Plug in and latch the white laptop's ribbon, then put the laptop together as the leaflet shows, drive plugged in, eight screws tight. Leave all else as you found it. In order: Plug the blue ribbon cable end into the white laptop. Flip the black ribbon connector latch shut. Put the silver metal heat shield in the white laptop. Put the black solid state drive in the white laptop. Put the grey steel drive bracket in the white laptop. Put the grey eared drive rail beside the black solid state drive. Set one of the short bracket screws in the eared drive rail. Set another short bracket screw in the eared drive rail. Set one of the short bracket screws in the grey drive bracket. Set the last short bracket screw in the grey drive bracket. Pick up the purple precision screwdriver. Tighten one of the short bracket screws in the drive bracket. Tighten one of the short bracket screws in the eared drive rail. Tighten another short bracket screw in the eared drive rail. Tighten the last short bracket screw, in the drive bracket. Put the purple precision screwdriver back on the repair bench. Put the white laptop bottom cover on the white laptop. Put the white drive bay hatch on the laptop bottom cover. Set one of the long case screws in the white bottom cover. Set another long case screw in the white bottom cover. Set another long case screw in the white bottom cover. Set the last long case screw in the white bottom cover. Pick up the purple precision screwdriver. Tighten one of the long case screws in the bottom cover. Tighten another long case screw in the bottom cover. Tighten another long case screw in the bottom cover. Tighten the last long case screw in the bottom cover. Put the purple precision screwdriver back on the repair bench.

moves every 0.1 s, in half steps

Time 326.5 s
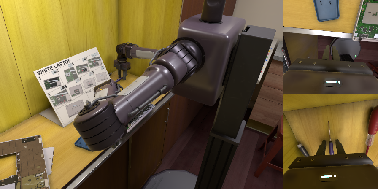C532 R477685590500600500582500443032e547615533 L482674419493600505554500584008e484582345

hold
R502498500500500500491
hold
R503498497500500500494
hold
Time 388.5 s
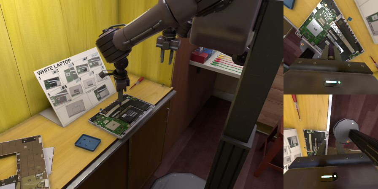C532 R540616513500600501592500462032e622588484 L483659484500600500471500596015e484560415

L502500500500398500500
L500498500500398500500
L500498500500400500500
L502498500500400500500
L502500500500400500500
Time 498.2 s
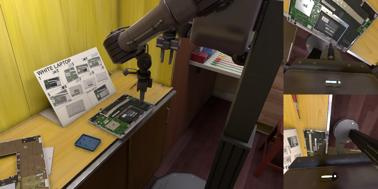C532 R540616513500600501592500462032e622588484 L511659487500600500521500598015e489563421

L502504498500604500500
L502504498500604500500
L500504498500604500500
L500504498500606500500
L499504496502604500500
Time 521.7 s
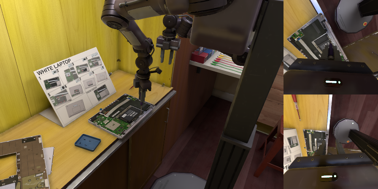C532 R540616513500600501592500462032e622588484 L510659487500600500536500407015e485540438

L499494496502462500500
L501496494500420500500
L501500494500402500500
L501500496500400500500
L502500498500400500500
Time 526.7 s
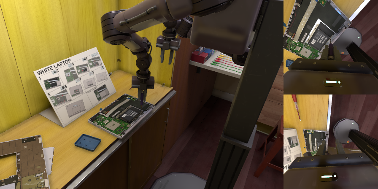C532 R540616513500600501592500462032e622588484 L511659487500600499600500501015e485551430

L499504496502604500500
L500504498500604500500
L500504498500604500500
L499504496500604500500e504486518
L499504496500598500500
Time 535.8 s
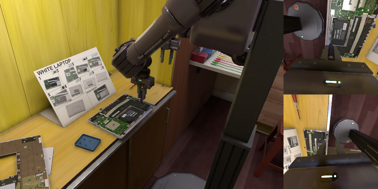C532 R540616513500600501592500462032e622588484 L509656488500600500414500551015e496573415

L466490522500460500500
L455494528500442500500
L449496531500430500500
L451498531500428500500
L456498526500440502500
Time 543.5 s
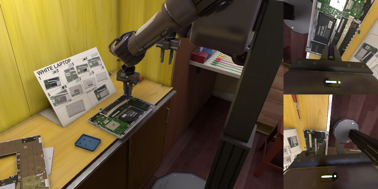C532 R540616513500600501592500462032e622588484 L492658499500600500402500522015e497568426

L502498500502406500500
L500502498500442500500
L500506498500478500500
hold
hold
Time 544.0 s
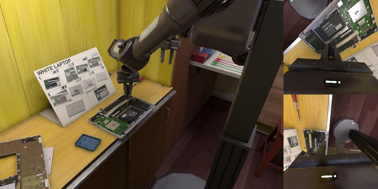C532 R540616513500600501592500462032e622588484 L492659499500600500403500475015e500571425

hold
L502504498500544502500
L502504498500588502500
L502504498500602500500
L502504498500602500500
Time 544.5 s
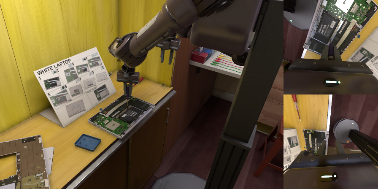C532 R540616512500600501592500462032e622588484 L492659499500600500403500525015e497568427

L502504498502604500500
L501504496502604500500
L501504496502604502500
L501504496502604502500
L502504498500604500500
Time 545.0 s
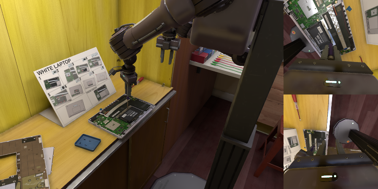C532 R540616513500600501592500462032e622588484 L492659498500600500465500594015e493562429

L502504498500604500500
L502504498502604500500
L501504496502604500500e487472515
L502504498502604500500
L502504498502606500500
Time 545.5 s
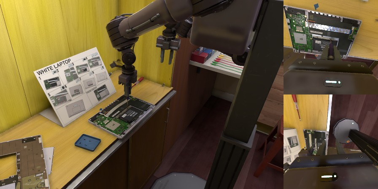C532 R540616513500600501592500462032e622588484 L492659498500600500556500583015e489555433

L502504498500604500500
L502504498500604500500
L502504498502604500500
L502504498502604500500
L502504498500606500500
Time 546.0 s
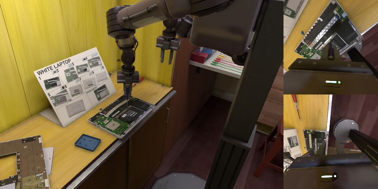C532 R540616513500600501592500462032e622588484 L491659498500600500600500502015e488548437

L502504498500606500500
L502504498500604498500
L502504498500604498500
L502504498500604500500e505484513
L502502498502598500500
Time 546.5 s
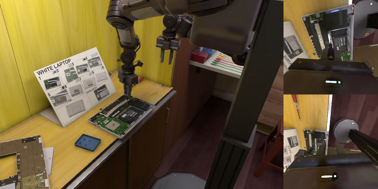C532 R540616513500600501592500462032e622588484 L491659498499600499566500425015e488541442

L499498496502562498500
L499494496500516498500
L499494494498462500500
L501496496500420500500
L503498495500402500500
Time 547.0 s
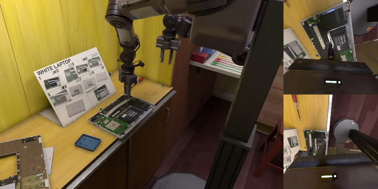C532 R540616513500600501592500462032e622588484 L491658498500600500555500416015e488541441

L501498496500400500500
L501500496500400502500
L501500496500400502500
L503500497500400500500
L503498497500400500500
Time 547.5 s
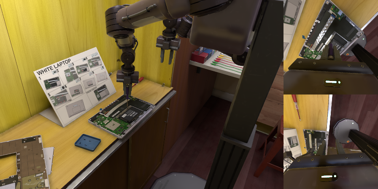C532 R540616513500600501592500462032e622588484 L491658498500600500600500505015e487549436

L503498497500400500500
L502500498500398500500
L502500498500398500500
L504498499500400500500
L502498500500400502500
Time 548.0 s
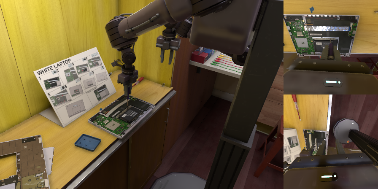C532 R540616513500600501592500462032e622588484 L492658498501600500553500585015e489556432

L502500498500400502500
L502500500500398500500
L502498500500400500500
L502498500500400500500
L502500500500400500500
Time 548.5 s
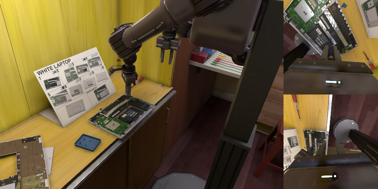C532 R540616513500600501592500462032e622588484 L492658498500600500470500596015e493563428

L500500500500398500500
L500498500500398502500
L500498498500400502500
L502498498502400500500
L502500498502400500500
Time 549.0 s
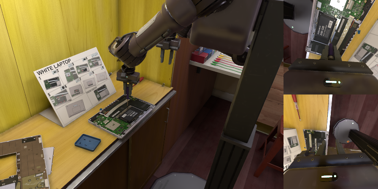C532 R540616513500600501592500462032e622588484 L492658499500600500402500521015e498569425

L500500498500406500500
L500502500500442500500
L500504500500480500500
L502504498
L502504498
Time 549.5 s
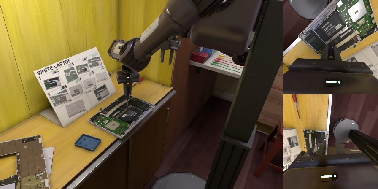C532 R540616513500600501592500462032e622588484 L491659499500600500403500476015e501572425

hold
hold
L502504498500544500500
L503504497500586500500
L503504497502602500500
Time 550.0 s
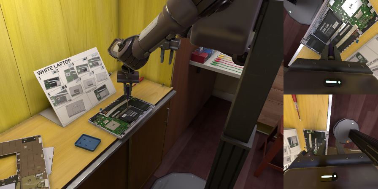C532 R540616513500600501592500462032e622588484 L492659499500600500400500506015e499570426

L503504495502604500500
L503504495500604500500
L503504495500604500500
L501504496500604500500
L501504496500604500500
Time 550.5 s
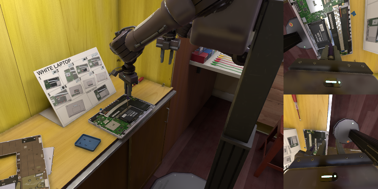C532 R540616513500600501592500462032e622588484 L492659499500600500440500580015e494564428

L501504496502604500500
L501504496502604500500
L501504496500604500500
L501504496500604500500
L501504496502604500500
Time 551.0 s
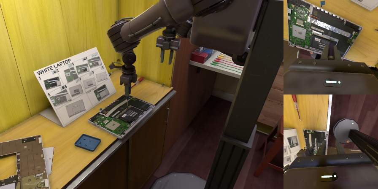C532 R540616513500600501592500462032e622588484 L492659498500600500530500595015e491558431

L501504496502604500500
L499504496500606500500e492470520
L500504498500604500500
L500504498500604500500
L502504498502604500500
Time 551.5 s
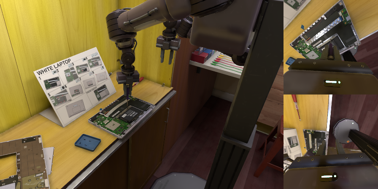C532 R540616513500600501592500462032e622588484 L491659498500600499598500521015e488550436

L502504498502606500500
L502504498502604500500
L500504498500604500500
L500504498500604500500
L502504498500604500500
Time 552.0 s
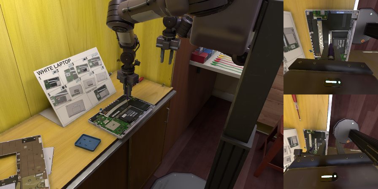C532 R540616513500600501592500462032e622588484 L491659498500600499579500439015e488543441

L502504498502598500500
L500498498502562500500
L499494496500516500500
L499494494500462500500
L501496496500422500500
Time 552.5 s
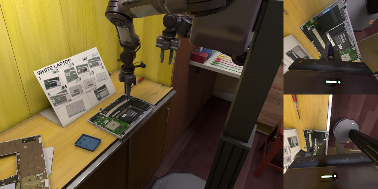C532 R540616513500600501592500462032e622588484 L491658498500600500541500409015e488539442

L503498493500404500500
L501498496500400500500
L501500496500398500500
L503500497500398500500
L503500497500400500500
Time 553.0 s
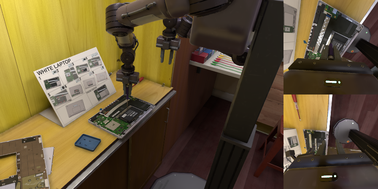C532 R540616513500600501592500462032e622588484 L491658498500600500599500487015e487547437

L502498498500400500500
L502498498500400500500
L503500497500400502500
L503500497500400502500
L504498499500400500500
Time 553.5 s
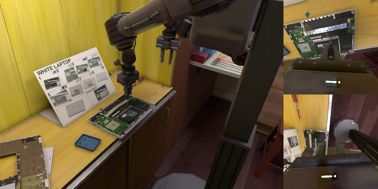C532 R540616513500600501592500462032e622588484 L492658498500600500568500573015e489554432

L502498500500398500500
L502500500500398500500
L502500498500400500500
L502500498500400500500
L502498500500400500500
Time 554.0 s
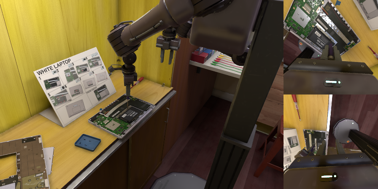C532 R540616513500600501592500462032e622588484 L492658498500600500489500599015e492561429

L500498500500400500500
L500498500500400502500
L502500500500400502500
L502500500500398500500
L500498498500398500500
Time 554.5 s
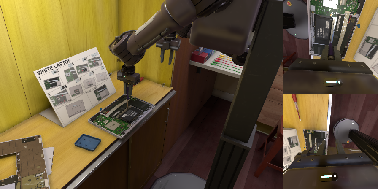C532 R540616513500600501592500462032e622588484 L492659499500600500408500539015e497568426

L500498498500400500500
L500500498502408500500
L500502498502442502500
L500504498500480502500
hold
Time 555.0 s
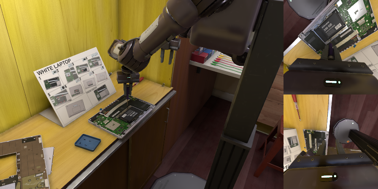C532 R540616513500600501592500462032e622588484 L491659499500600500403500476015e501572424

L502504498500500500500
hold
hold
L502504498500544500500
L503504497500586500500
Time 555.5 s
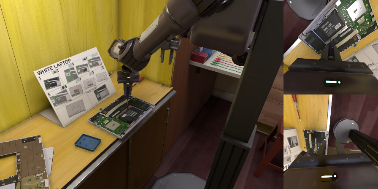C532 R540616513500600501592500462032e622588484 L491659499500600500402500479015e500571425

L503504495500602500500
L503504495500604500500e476472513
L503504495500604500500
L503504495500604500500
L501504496500604500500
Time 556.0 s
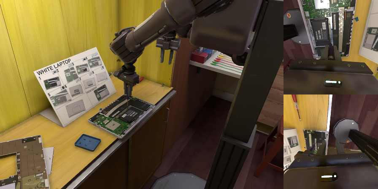C532 R540616513500600501592500462032e622588484 L492659499500600500425500567015e494564428

L501504496500604500500
L501504496500604500500
L501504496500604500500
L501504496500604500500
L499504496500604500500
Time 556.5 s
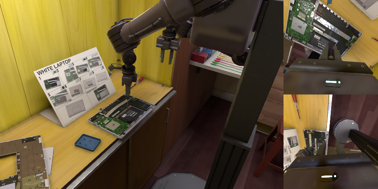C532 R540616513500600501592500462032e622588484 L492659498500600500521500598015e491558431

L499504496500604500500
L499504496502604500500
L499504496502604500500
L499504496500604502500
L500504498500604502500
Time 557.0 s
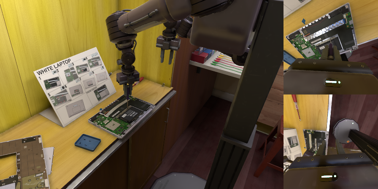C532 R540616513500600501592500462032e622588484 L492659498500600499592500539015e489551435

L500504498500604500500
L500504498502604500500
L500504498502604500500
L500504498502604500500
L500504498500604500500
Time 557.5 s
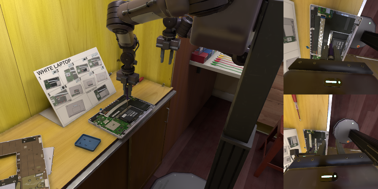C532 R540616513500600501592500462032e622588484 L491659498500600499590500455015e488544440

L500504500500604500500
L500504500500598500500e507484515
L502498498502562500500
L501494496502516500500
L499494494500464500500
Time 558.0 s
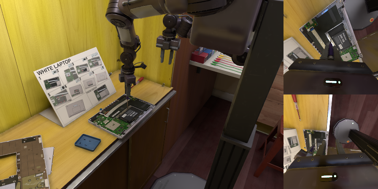C532 R540616513500600501592500462032e622588484 L491659498500600500537500407015e488539442

L501496496500422500500
L501498494500402500500
L501498496500400500500
L501500496500400500500
L501500496500398500500
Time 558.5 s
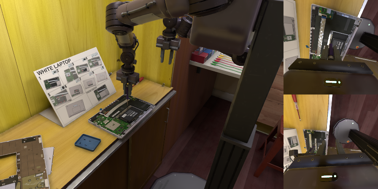C532 R540616513500600501592500462032e622588484 L491658498500600500595500467015e487546437

L501500496500398500500
L503500497500400502500
L503498497500400502500
L504498499500400500500
L502500500500400500500
